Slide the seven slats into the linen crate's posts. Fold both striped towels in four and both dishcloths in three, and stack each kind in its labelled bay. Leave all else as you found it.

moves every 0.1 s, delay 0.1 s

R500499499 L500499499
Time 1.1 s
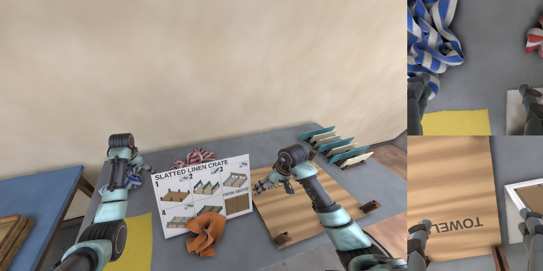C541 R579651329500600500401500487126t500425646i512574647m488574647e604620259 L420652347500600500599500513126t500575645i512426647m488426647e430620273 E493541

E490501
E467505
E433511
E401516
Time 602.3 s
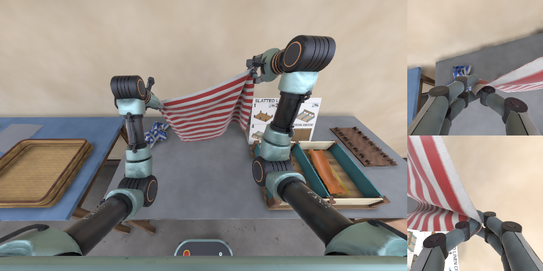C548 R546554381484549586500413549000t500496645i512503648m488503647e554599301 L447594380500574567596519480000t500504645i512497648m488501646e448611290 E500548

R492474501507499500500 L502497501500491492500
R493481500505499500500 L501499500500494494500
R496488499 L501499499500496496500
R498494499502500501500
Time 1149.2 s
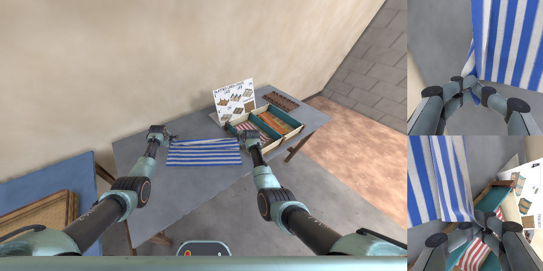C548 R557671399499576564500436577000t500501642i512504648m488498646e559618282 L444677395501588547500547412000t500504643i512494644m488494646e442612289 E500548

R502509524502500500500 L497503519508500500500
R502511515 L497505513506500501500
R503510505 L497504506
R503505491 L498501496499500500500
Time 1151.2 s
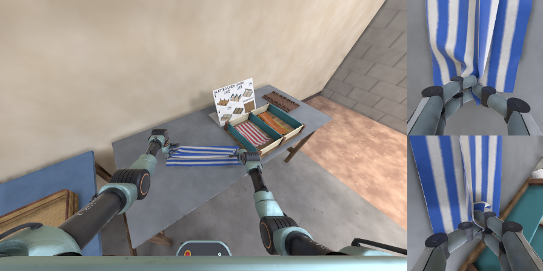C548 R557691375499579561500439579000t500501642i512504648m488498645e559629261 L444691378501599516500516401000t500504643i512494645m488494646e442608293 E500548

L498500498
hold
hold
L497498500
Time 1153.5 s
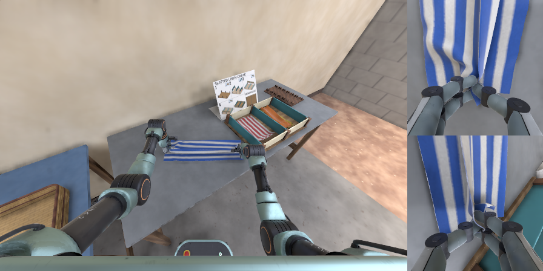C548 R557675374499580560500440580000t500501642i512504648m488498645e559630259 L444675377501599514500514401000t500504643i512494645m488494646e442611290 E500548

R502501492 L498501498498501500500
R502503487 L498503497496500501500
R502504485 L498505496495500501500
R502507487499500500500 L498506497494501500500
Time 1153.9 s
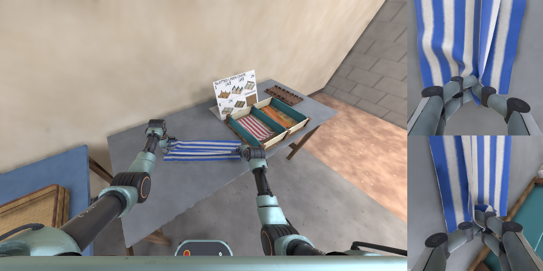C548 R558676370499580560500440580000t500501642i512504648m488498645e559631256 L444677376501600509500509400000t500504643i512494645m488494646e442610291 E500548

R502508490 L498507497494501500500
R502509494499500500500 L498507498496500501500
R502508497 L498507499498499501500
L497504499
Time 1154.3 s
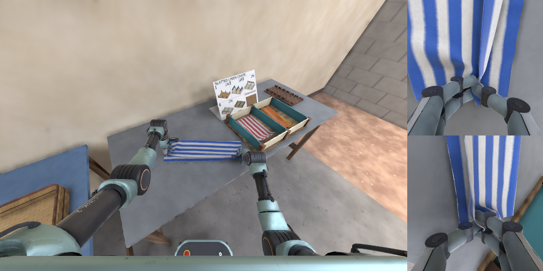C548 R558680367498581559500441581000t500501642i512504648m488498645e559632252 L444680375501600502499502400000t500504643i512494645m488494646e443605295 E500548

R501501499
hold
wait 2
R501496501 L497496500
R501492503 L497493501501500500500
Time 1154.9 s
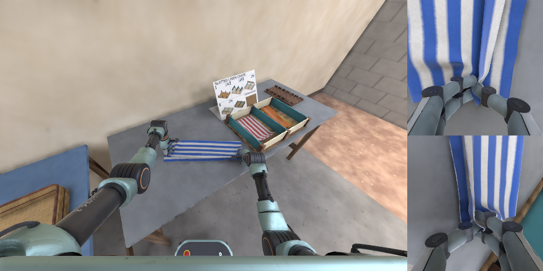C548 R558681367498581559500441581000t500501642i512504648m488498645e559632252 L444681375501600502500502400000t500504643i512494645m488494646e442605296 E500548

R501486506 L497490502503500500500
R500481509501500499500 L498486503505500500500
R500477512 L498483504506500500500
R500475514501500500500 L498481505507500500500
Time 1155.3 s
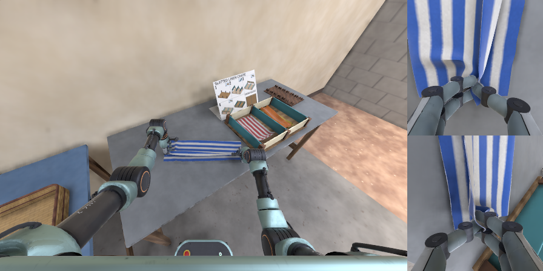C548 R557676369499580559500441580000t500501642i512504648m488498645e558631255 L444678376501600506500506400000t500504643i512494645m488494646e442607294 E500548

R501473517502500500500 L498480507508500501500
R501474519 L498480509508500501500
R501476520501500500500 L498482510508500500500
R501477522501500500500 L498482511509500500500
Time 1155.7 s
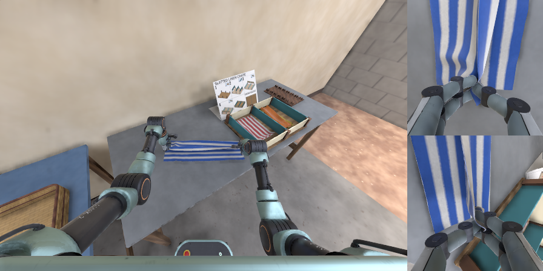C548 R557666376499579561500439579000t500501642i512504648m488498645e558629261 L444670379501599516500516401000t500504643i512494645m488494646e443611290 E500548

R501479524502500500500 L498483513510500500500
R501481526 L499483515511500500500
R502484527502500500500 L498485517511500500500
R502487528503500500500 L498488518511500501500
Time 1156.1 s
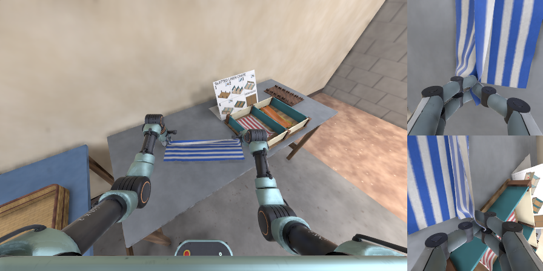C548 R557658386498578562500438578000t500501642i512504647m488498645e558625271 L444663385501595530500530405000t500504643i512494645m488494646e443613288 E500548

R501491530 L498491521511500501500
R501495531502500500500 L499494523510500500500
R501497530502500500500 L498497524509500500500
R502499530502500500500 L498498524509500500500
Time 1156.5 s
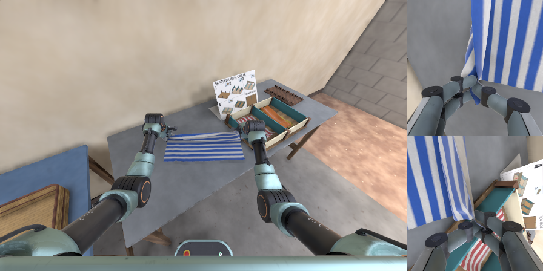C548 R557654396498577564500436577000t500501642i512504647m488498645e559619281 L444660392501591542499542409000t500504643i512494645m488494646e443612289 E500548

R502507527502500500500 L498503521509500500500
R502514521502501500500 L498506518508500500500
R502513503 L498504505503500501500
R501505486500500500500 L498498493498500501500
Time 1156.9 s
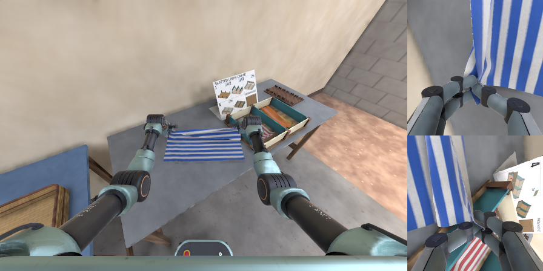C548 R557658409499575566500434575000t500501642i512504647m488498645e559611291 L444662403502585553500553415000t500504643i512494645m488494646e442609292 E500548

R501502474 L498496483494500500500
R501502470499500500500 L498497479492500500500
R501505469 L498499479491500500500
R501507471498500500500 L498501479491500501500
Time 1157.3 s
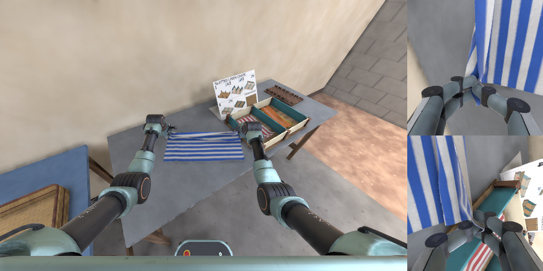C548 R557660401498576565500435576000t500501642i512504647m488498645e559618283 L444662398501588547499547412000t500504643i512494645m488494646e442611290 E500548

R501511471 L498505479490500501500
R501512473499500500500 L499509478489500500500
R501515474498500500500 L498511479488499500500
R501515477 L498513481488499500500
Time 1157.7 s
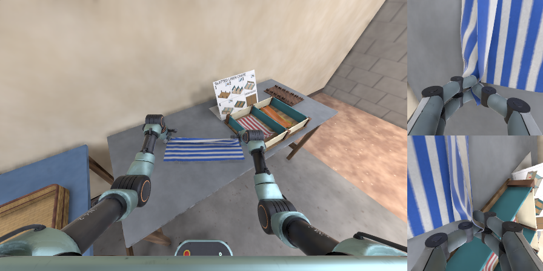C548 R557665389498577563500437577000t500501642i512504647m488498645e559625272 L444664389501594534499534406000t500504643i512494645m488494646e442612289 E500548

R501517478498500500500 L498514483488500501500
R501517481 L498515484489500501500
R501516484499500500500 L498516485489500500500
R501514487499500500500 L498516487489500500500
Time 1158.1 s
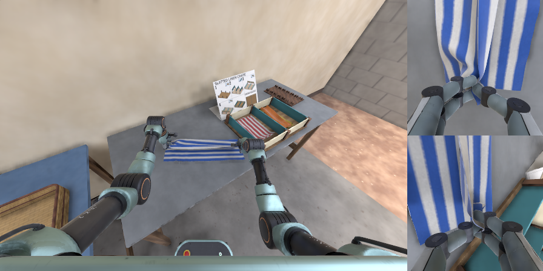C548 R557672380498579561500439579000t500501642i512504647m488498645e559628264 L444671381501598518499518402000t500504643i512494645m488494646e443611291 E500548

R501514489498500500500 L498516490490500500500
R501514491498500499500 L498516493492500500500
R501512494 L498513496495500501500
R501509496499500500500 L498509497497500501500
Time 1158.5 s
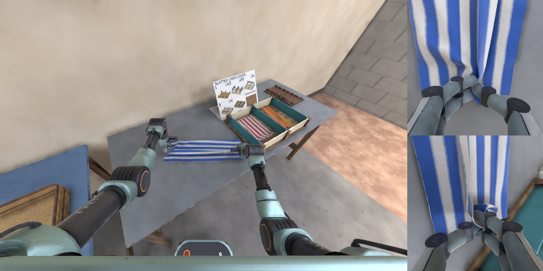C548 R557677375498580560500440580000t500501642i512504647m488498645e559630261 L444677377501600506499506400000t500504643i512494645m488494646e442606295 E500548

L498504498498500500500
hold
hold
hold
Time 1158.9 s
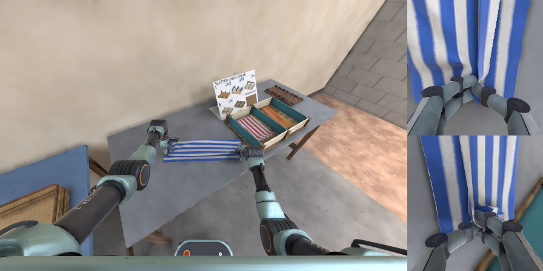C548 R557681374498581559500441581000t500501642i512504647m488498645e559630260 L444681376501600501499501400000t500504643i512494645m488494646e442602298 E500548

L498498497
L498498494
L499499493
L499499494499500501500
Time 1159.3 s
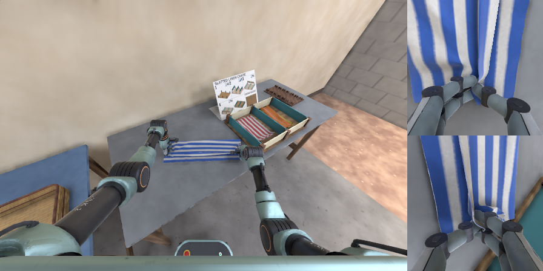C548 R557681374498581559500441581000t500501642i512504647m488498645e559630260 L444681375501600501499501400000t500504643i512494645m488494646e442604296 E500548

L498498496
L498498498
hold
hold
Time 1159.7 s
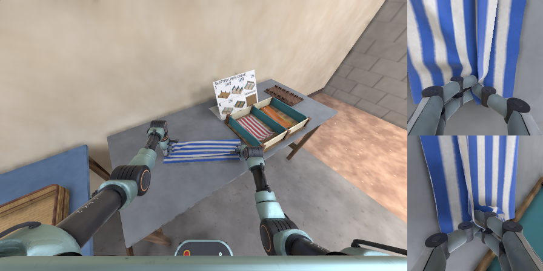C548 R557681374498581559500441581000t500501642i512504647m488498645e559630260 L444681373500600500499500400000t500504643i512494645m488494646e442606295 E500548

Rt500517488i500479487m500485490 L498499499500499500500t500482488i500515492m500517490
R502498500500501500500t500501497i500494494m500500497 L498499498t500498497i500500498m500502497
R502497499t500482503i500513499m500518501 L498498497t500519502i500483501m500484500
Rt500475504i500519500m500524502 L498498497500500500500t500526503i500477502m500477501
R501497499t500471505i500521500m500527502 L499498497t500526503i500477502m500478502
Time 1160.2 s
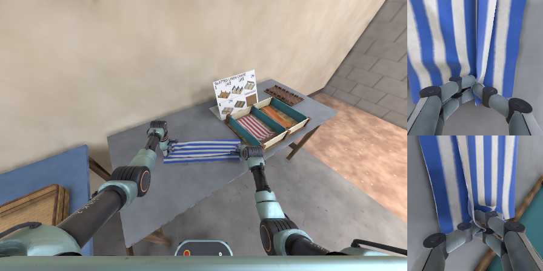C548 R557680374499581559500441581000t500501640i512505646m488500644e559630260 L444681373501600500500500400000t500508642i512490644m488491645e442607294 E500548

R500497499t500467507m500530504 L500498497t500513501i500488501m500488501
R500497498t500488502i500505500m500512501 Lt500504500i500496500
R499499496t500496501i500500501m500501501 L500499497
R499500495i500498500 L500498497t500499500
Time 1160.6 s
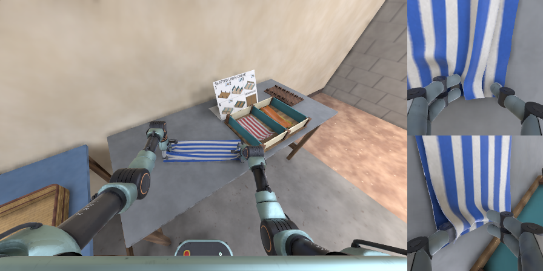C548 R558679374499581559500441581035t500474645i512525646m488527646e559630260 L444681372501600500500500400044t500531645i512470646m488471647e442608293 E500548

R500499495t500499501m500497500 L500498497
R500498495m500498500 L500498497
R500497495 L500498497
R500497494t500500501 L500497497
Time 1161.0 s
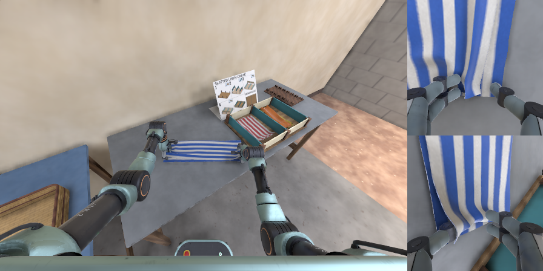C548 R558678372499581559500441581033t500474645i512523646m488524647e559630258 L444680371501600500500500400043t500530645i512471646m488471647e442609292 E500548

R500497494t500501500 L500497497
R500496492t500502500 L500497498
R500495492 L500497498
L500497498
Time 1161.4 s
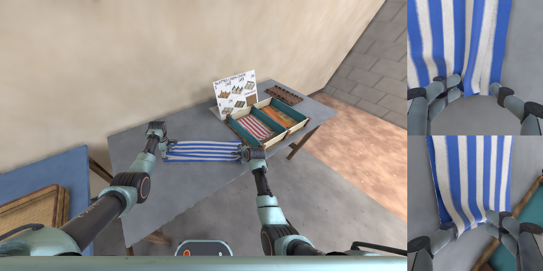C548 R558677370499581559500441581032t500474646i512523646m488523647e559631256 L443679370501600500500500400043t500530645i512471646m488471647e442610291 E500548

R500499498
hold
hold
R500497493 L501494499
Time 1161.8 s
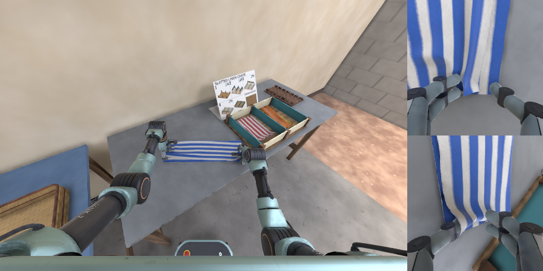C548 R558677368499581559500441581031t500475646i512523646m488523647e559631255 L443679370501600500500500400043t500530645i512471646m488471647e442611291 E500548

R501494488499500500500 L501488499
R501488487497500500500 L501480499501501500500
R501482491494500501500 L502474500
R500478496492500501500 L502473502502500500500
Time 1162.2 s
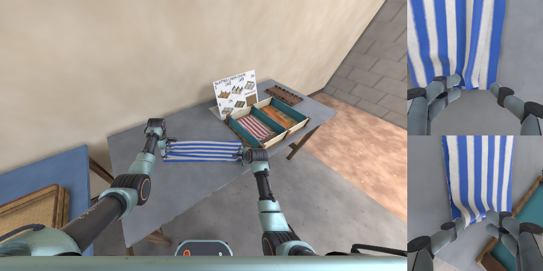C548 R558673364499583556500444583031t500475646i512523646m488523647e559632252 L444673370501600501499501400043t500530645i512471646m488471647e442611290 E500548

R500475501491500500500 L502473503503500500500
R499471502490500500500 L502472503503500500500
R498469502489500500500 L502472503503500500500
R498473502491500500500 L501478503
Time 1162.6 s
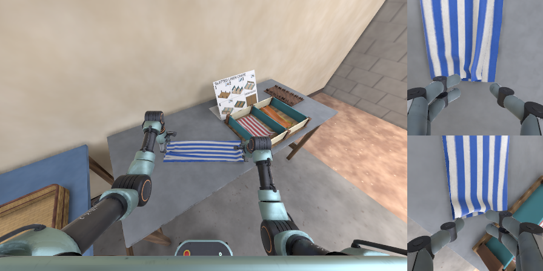C548 R558663364498590545501455590031t500475646i512523646m488523647e559630259 L445661371501600505500505400043t500530645i512471646m488471647e443612289 E500548

R499479503494500500500 L501485502501500501500
R499489501 L500492501
L500496500501500500500
hold
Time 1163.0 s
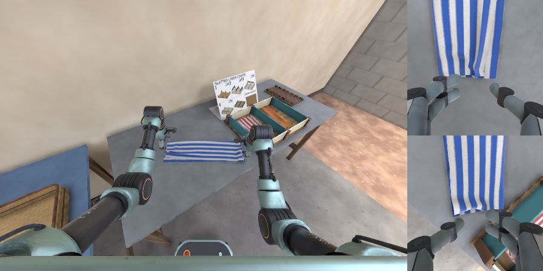C548 R557656365498593538501462593031t500475646i512523646m488523647e558627267 L445656372500600507499507400043t500530645i512471646m488471647e444611290 E500548

L500500499
hold
hold
R500498501499497499500t500496499i500504500m500504500 L501498499500502500500t500505500i500495500m500495500
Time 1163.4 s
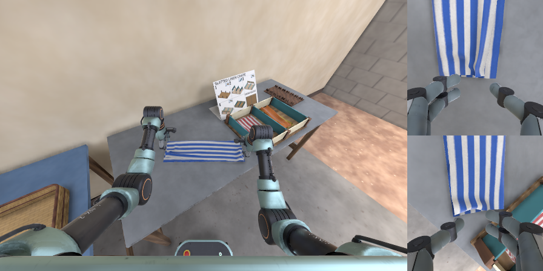C548 R557656365498593538501462593031t500475646i512523646m488523647e558627267 L445656373500600507500507400043t500530645i512471646m488471647e444611290 E500548

R498497503499495498500t500488499i500512500m500512500 L502497500501505501500t500510500i500490500m500490500
R497496505498492498500t500485500i500515500m500515500 L503496501501509501500m500491500
R495495507497488497500i500512500 L505495502502512501500
R494493509497485496500 L506493502503515502500i500498500
